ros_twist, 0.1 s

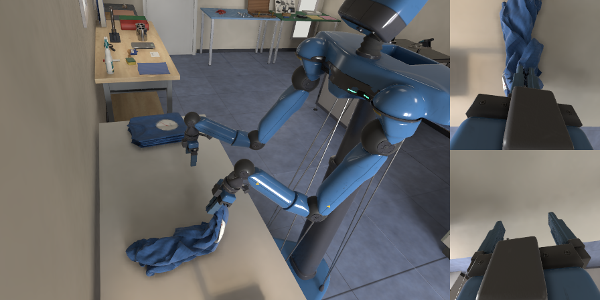R 513 -380 141, 0 0 -100, 0 -100 0, 94. L 533 23 203, 48 -5 -87, -9 -100 0, 10. Base. Camera 806 724 1061, -32 -74 -60, -94 32 10

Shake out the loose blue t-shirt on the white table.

right_twist: {linear: {x: 0.000, y: 0.000, z: 0.000}, angular: {x: 0.00, y: 0.00, z: 0.00}}
right_gripper: {position: 0.094}
left_twist: {linear: {x: -0.126, y: 0.012, z: -0.138}, angular: {x: 0.01, y: 0.31, z: 0.08}}
left_gripper: {position: 0.005}
cmd_vel: {linear: {x: 0.000, y: 0.000}, angular: {z: 0.00}}
